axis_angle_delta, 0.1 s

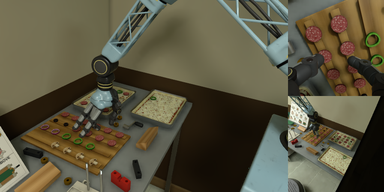R 750 45 964, 1 2 -100, 20 98 2, 46, tips 0 -36 176, 30 123 159, 0 33 178, -30 123 159. Camera 175 573 1515, 51 -72 -46, -79 -61 8

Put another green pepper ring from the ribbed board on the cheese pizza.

position: -0.6 5.3 -0.6; gripper: 4.6; thumb: 0.0 0.0 0.0; index: 0.0 0.2 -0.2; middle: 0.0 0.0 0.0; ring: 0.0 0.2 -0.2
